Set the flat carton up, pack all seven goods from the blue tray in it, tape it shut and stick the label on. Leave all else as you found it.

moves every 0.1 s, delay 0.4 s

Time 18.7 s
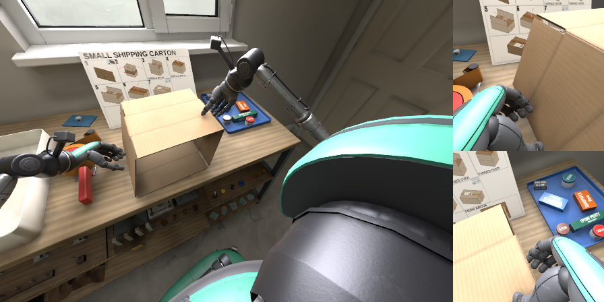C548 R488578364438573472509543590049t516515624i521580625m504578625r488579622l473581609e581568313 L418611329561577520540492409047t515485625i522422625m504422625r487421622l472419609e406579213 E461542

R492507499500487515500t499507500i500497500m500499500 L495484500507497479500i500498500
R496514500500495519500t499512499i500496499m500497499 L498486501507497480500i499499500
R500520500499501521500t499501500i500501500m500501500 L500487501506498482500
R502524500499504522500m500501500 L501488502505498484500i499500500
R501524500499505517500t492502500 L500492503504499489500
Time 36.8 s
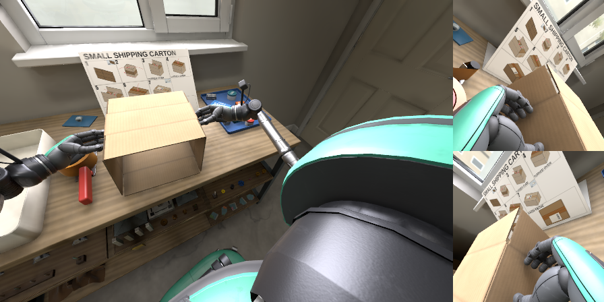C548 R480590366417517447450521584047t515515624i521576625m504578625r488579622l472581609e569591296 L413593335591508541542483411048t514486625i521422625m504423624r488421622l472419610e414585217 E461542

R493502495500500501500i500504500 Lt502499500
hold
Rt499501500i500502500
R494497496499500499500i500501500 L508496502499501499500t503501500
R493486497495500497500 L507485504495501497500m501499501
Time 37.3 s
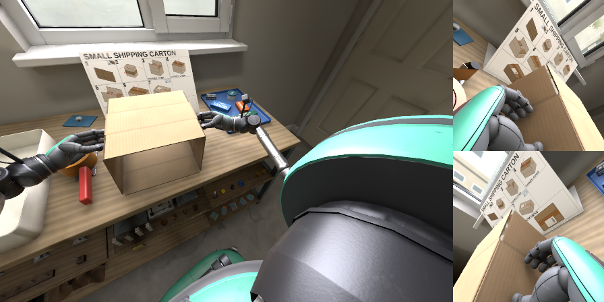C548 R479593365410508457459517590050t516514624i521580626m504578625r488579622l472581609e568596288 L412593336591508541542483411047t514484624i521422625m503421625r488421622l472419610e414585217 E461542

R492476499490500494500t499502500i501500500 L506476505490501495500
R492473501485500492500 L506473506484502493500
R493475502481499491500 L507476507481501491500t504502500e482476507
R493478503480499490500i501499500 L508478506480500490500t504502501m500500502e484476508
R494481502480499489500t501502500 L509482504479500490500m500501502e488479510
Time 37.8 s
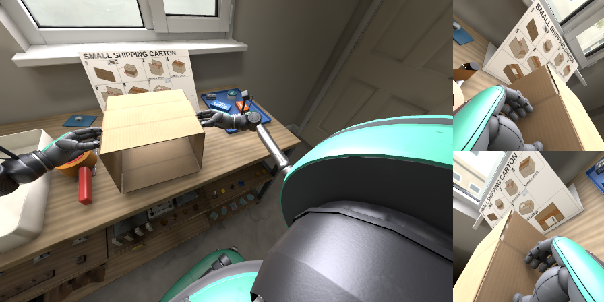C548 R479589366410508457459523588049t515515624i520580625m504578625r488579622l472581609e569595288 L412589336591508541542477412047t514484624i521422625m504421625r488421622l472419610e413584217 E461542

R495485501480499489500 L510485503479500490500
R495488501479498489500t502503500i500499500 L511487503479500490500
R495490501480498489500i500499500 L512489502479500489500t502501500m500501501
R496493501480498489500i500498500 L513492501480499489500
R496497500480498489500t503504501 L514496501480499489500t501501500m500501501
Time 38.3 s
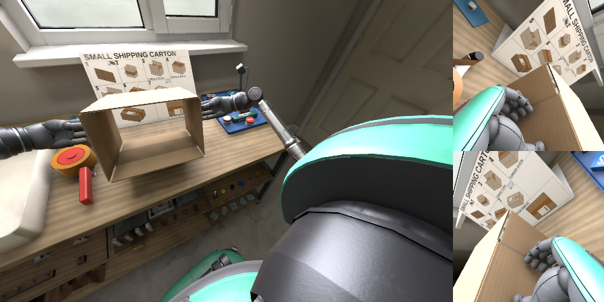C548 R478578368412507452465558573050t513514624i521580625m504578625r488579622l472581609e573585302 L412578338592507539536442427049t516485624i521421625m504421625r488421622l472419610e404573220 E461542

R496500499480498488500 L514499500480500489500t500501500
R496503499480498487500 L513502500480500489500
R496506498480498487500t503506500i500499501 L513504501480500489500i500501500m500502501
R496510498481498487500 L513507501481500488500t500501500
R495513497481498487500t504507500 L512510501481500488500t499501500
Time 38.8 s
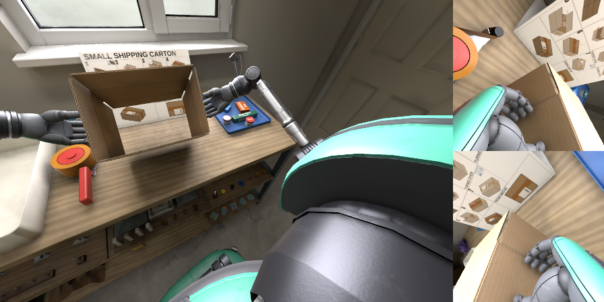C548 R479574370415503447475586544050t514513624i521578625m504578625r488579622l472581609e570576314 L414575337591504541524413456049t516485624i521421625m504421625r488421622l472419610e402565225 E461542

R494516496480498487500 L511513503481500488500t499500500m500502501
R494517496481499487500 L510515504481501488500t499499500i500501501
R494518496483499488500 L509516504483501488500
R494517495486499490500t503507499 L509513504487501490500
R494514495492499494500i500499499 L510510504i500502500m500503500
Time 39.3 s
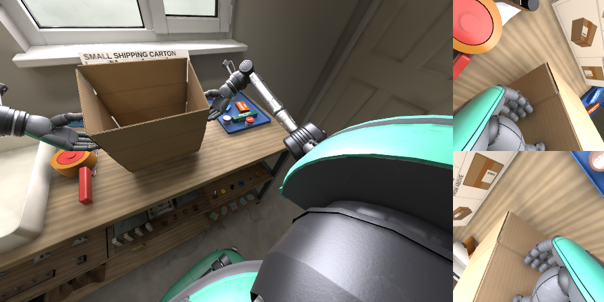C548 R480579372418500443494599509050t514514625i521578626m504578625r488579622l472581609e562570321 L416580336591502542506401492050t516486624i521421625m504421625r488421622l472419610e404559232 E461542

R494510495t503508499 L510506503499501498500m500504500
R493508494 L509505503i500503500
R493507494i500498500 L508504504
R494505495
R494503496t502509499i500498500
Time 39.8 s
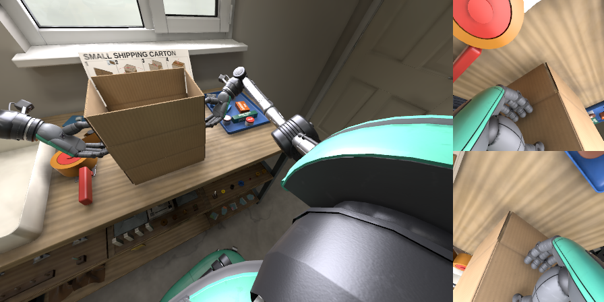C548 R480587372418497443507598484050t515514624i521579625m504578625r488579622l472581609e553567324 L416588336591500542493402516049t515485624i521420626m504420626r488421622l472419610e413551246 E461542

Lt499499500m501503500
Rt501509500i500500501 Li501503500
R496501497t501505500i501505501m500504500r500504500l500504500 L506497504t499503500i501498500m501499500r500496500l500496500
R502501500t501498501i501513501m500510500r500510500l500509499 L500497500t498510500i501491500m500491500r500490500l500490499
R509501504t501489501i501521500m500515500r500515500l500513498 L494498496t499518500i501483500m500484500r500485500l500487498
R514500508t500482501i500525498m500517500r500517500l500513496 L487500492t500518499i500483499m500479499r500483500l500487496
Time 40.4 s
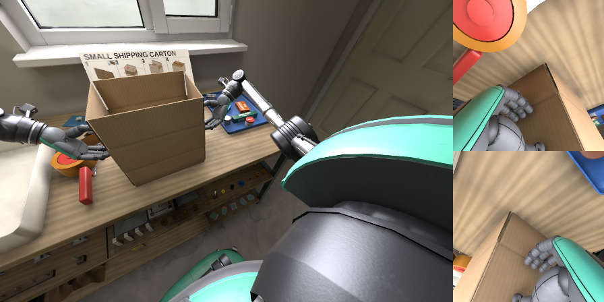C548 R480589372418497443507599484048t516514624i521577625m504578625r488579622l472581609e552567325 L416590336591500542492402516049t516486624i521421626m504421626r488421622l472419610e414550248 E461542

R516496508502499500500t499481499i499516498m500515500r500513500l500512495 L484498489501501501500t501515499i500484499m500482499r500487499l500489495
R515487503505496503500t498485498i499506499r500509500 L487492487504504504500m500490499r500491499
R513479499509493507500i500500501r500505500 L491487484507507506500t500503500i500496500m500497500r500495500
R513473497512490510500e516491502 L492484478509509508500
R515468496514487512500t500499500e518487503 L491479475511512511500e475507467
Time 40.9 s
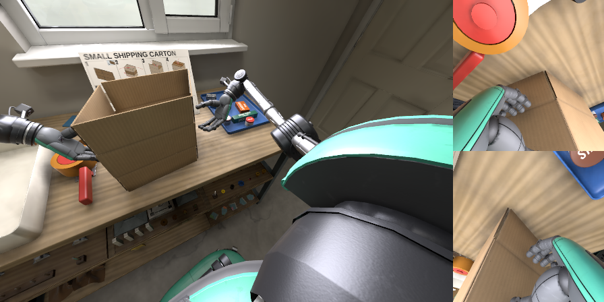C548 R483589373418498443508598485075t517505626i522598625m504594625r488594622l472595607e552566325 L413589334591499542492401515081t514502625i522406625m504406626r488406622l472405607e415548248 E461542

R519463496517486513500e520484504 L491477471513514513500
R520460496518484515500e519481502 L491475470514515513500
R520460495519483515500e517480503 L490473469515516513500
R519461495519483515500e515480502 L490473469515516514500
R517463495519483516500e512482502 L490474470515516514500
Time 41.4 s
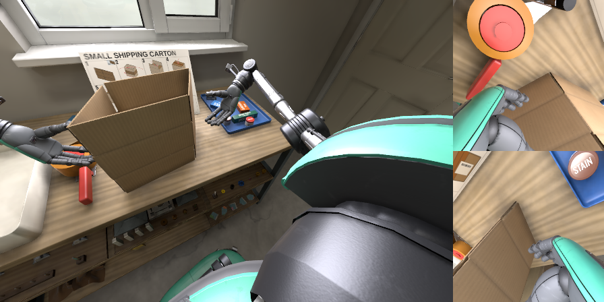C548 R491578373428498431495600503096t515490624i521604625m504603625r487604622l472602604e559561326 L408582324596506529506400502096t515509624i522396625m504397625r488396622l472399604e403554235 E461542

R515465495519483516500e510482501 L490475471515516514500
R513468495519484515500e506485502 L491475472515516514500
R511469496520484514500e503486502 L491475474515516514500
R508471496520483514500e500486503 L492477475514516514500
R505474497520483514500e498487503 L492478476514515514500
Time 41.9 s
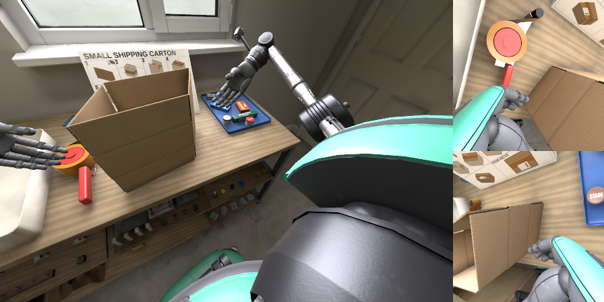C548 R503556369453511412459585532096t515490624i521604625m504603625r487604622l472602604e569549328 L402568305596529503529410467096t515509624i522396625m504397625r488396622l472399604e392551216 E461542

R502476497520483514500e498487503 L492478477515515514500
R499478497520483514500e496488503 L492479478515516514500
R497480498520483514500 L493480480515516514500
R493483499520483514500e490491505 L493480482515516514500
R489485499520483513500e491490504 L494482482514516514500
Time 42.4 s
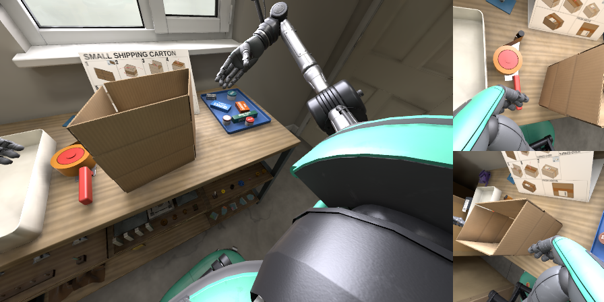C548 R509543367473533409431559542096t515490624i521604625m504603625r487604622l472602604e569544329 L398558293585552490536430438096t515509624i522396625m504397625r488396622l472399604e388548206 E461542

R486486499520483513500e489491504 L494483483514515514500
R484488500520483513500e486493504 L494483484515515514500
R480490501521483513500 L494484486515515514500
R477492502521483512500 L494486487515516514500
R474494502521483512500 L495487488514516515500
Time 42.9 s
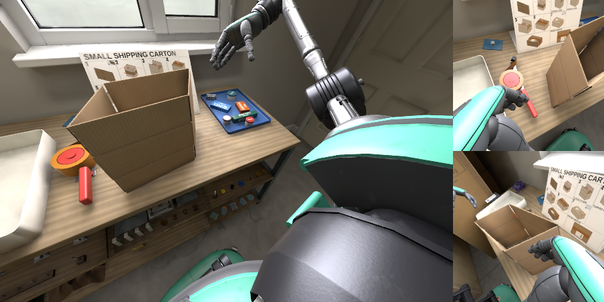C548 R506534367489561421408523531096t515490624i521604625m504603625r487604622l472602604e565538331 L393548282563576486528461412096t515509624i522396625m504397625r488396622l472399604e386545196 E461542

R472495503521483512500 L494487489514515515500
R470495503521483512500 L494487489515515514500
R469496503521483511500 L495488490515515513500
R469496503520484511500 L495489491513515513500
R470497503519485510500 L495490492512514513500
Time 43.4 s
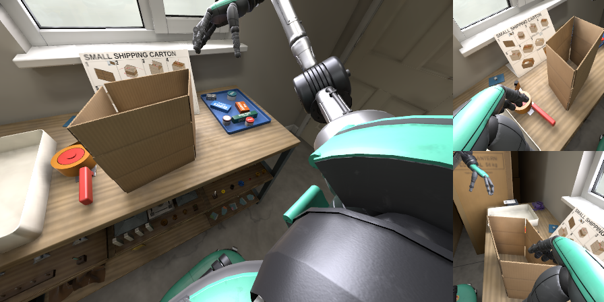C548 R494530369492587451400491499096t515490624i521604625m504603625r487604622l472602604e553534333 L388540274534594497504495400096t515509624i522396625m504397625r488396622l472399604e386544185 E461542

R472497503518486509500 L496492493512513512500
R478498503514489507500 L497494494510510509500
R489498501
R497499500502499501500 L500498499
hold
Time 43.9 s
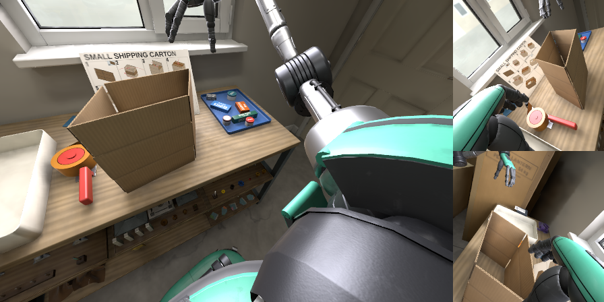C548 R478529372485597479408479467096t515490624i521604625m504603625r487604622l472602604e544532334 L385535271514598514478516404096t515509624i522396625m504397625r488396622l472399604e387545179 E461542

hold
hold
L500500500
B500502492
R501500500 B500507477
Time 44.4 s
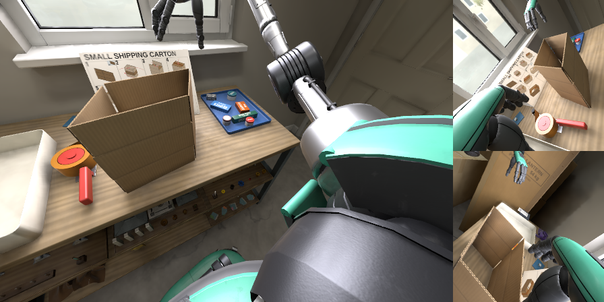C548 R472528373480598490413478455096t515490624i521604625m504603625r487604622l472602604e540530334 L383533269507597521468523408096t515509624i522396625m504397625r488396622l472399604e388545177 E461542

B501512460
B501516447
B502518438
B502519434
B502518436
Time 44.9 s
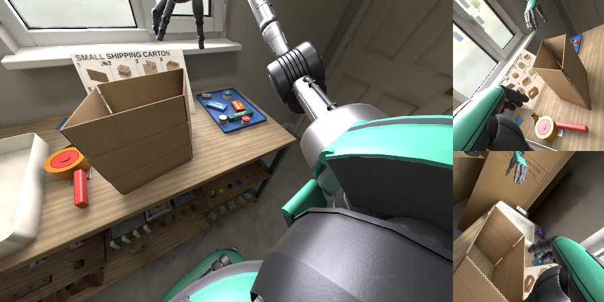C548 R472528373480598490413478456096t515490624i521604625m504603625r487604622l472602604e538530334 L383533269507597521468523408096t515509624i522396625m504397625r488396622l472399604e388545175 E461542

B501516443
B501513455
B500509470
hold
hold
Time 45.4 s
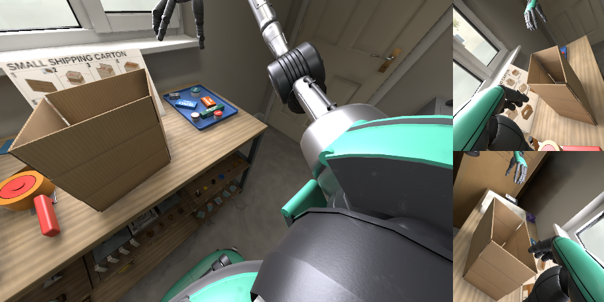C548 R472528373480598490413478456096t515490624i521604625m504603625r487604622l472602604e538530335 L383534269508597521468523408096t515509624i522396625m504397625r488396622l472399604e389545175 E461542

hold
hold
hold
hold
R500502500 L500502500e500504502
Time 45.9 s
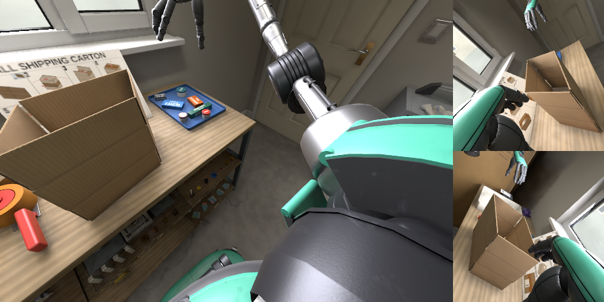C548 R472528373480598490413478456096t515490624i521604625m504603625r487604622l472602604e540530334 L383534269508597521468523408096t515509624i522396625m504397625r488396622l472399604e388545177 E461542

R500509501e494514502 L500508501e499513505
R499517501e491526504 L500517501e497522507
R498524501499500499500e491533505 L499524502499500499500e496529507
R498528502e493536506 L498527502e497531506
R499527501e495536506 L499527501e497530504
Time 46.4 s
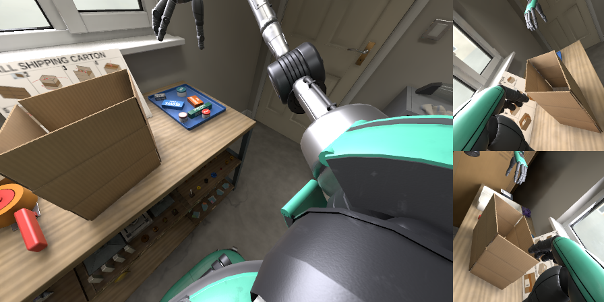C548 R473529373480598490413478456096t515490624i521604625m504603625r487604622l472602604e539532334 L384534269507597521468523408096t515509624i522396625m504397625r488396622l472399604e388547177 E461542

R500523500e496533506 L500523499e496528504
R501521499e495532506 L501521499e496528505
R500521499e495531506 L501521500e496527505
R500519500499500500500e495528506 L500519500e495524505
R500519500e495528507 L500519500e495524505
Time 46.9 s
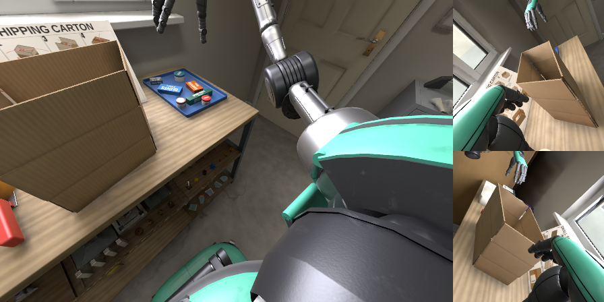C550 R476529369481598489413478456096t515490624i521604625m504603625r487604622l472602604e541534331 L387535266509598520468522408096t515509624i522396625m504397625r488396622l472399604e390547175 E461542

R500519499e495529507 L501520499e495525505
R501519499e495530507 L501520499e495526505
R501517499e496528507 L500518499e494526506
R501515499501500500500e498525508 L501515499e494524508
R501508499501500501500e499520508 L502509498e493521509
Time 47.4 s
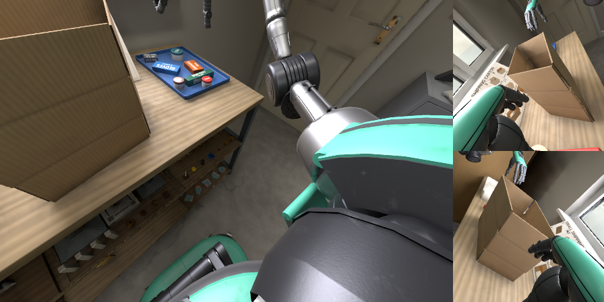C553 R481526364481598489412478457096t515490624i521604625m504603625r487604622l472602604e543536329 L391531262509598520467522408096t515509624i522396625m504397625r488396622l472399604e391547173 E461542

R502501498e500510505 L502502498501500501500e495512506
R502497498 L501498498
hold
hold
hold
